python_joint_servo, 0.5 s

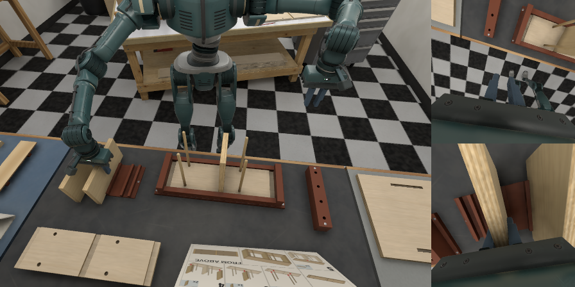R joints 55 41 -53 54 62 -84 18, 555 -408 77, 0 0 -100, -20 -98 0, 18. L joints 104 56 -97 88 -82 95 -156, 500 330 320, 0 0 -100, -14 -99 0, 20. Torso joints 480. Base. Camera 1006 -34 803, -60 6 -80, 9 100 1
right.servo_j([0.960, 0.720, -0.932, 0.948, 1.091, -1.468, 0.306])
right.gripper.move(0.018)
left.servo_j([1.822, 0.969, -1.699, 1.538, -1.434, 1.654, -2.715])
left.gripper.move(0.020)
torso.move(0.480)
base.move(0.000, 0.000, 0.000)

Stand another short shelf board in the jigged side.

right.servo_j([0.891, 0.939, -0.848, 1.448, 1.068, -1.484, 0.549])
right.gripper.move(0.000)
left.servo_j([1.822, 0.970, -1.699, 1.539, -1.434, 1.654, -2.715])
